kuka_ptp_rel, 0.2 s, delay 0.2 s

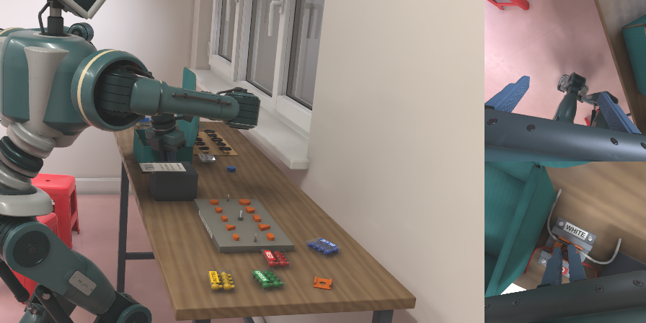R joints 82 24 -97 118 63 -85 88, 384 -30 31, 26 3 -97, 15 -99 1, 11. L joints 89 83 -74 135 -79 101 -108, 299 312 165, -1 0 -100, 32 -95 -1, 110. Torso joints 263. Base. Camera -837 -1456 584, 70 66 -27, 70 -71 9

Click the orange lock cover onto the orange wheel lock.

R: PTP_REL {A1 0.34, A2 0.06, A3 0.36, A4 0.21, A5 0.50, A6 -0.32, A7 -0.03}
R: GRIP(23.7)
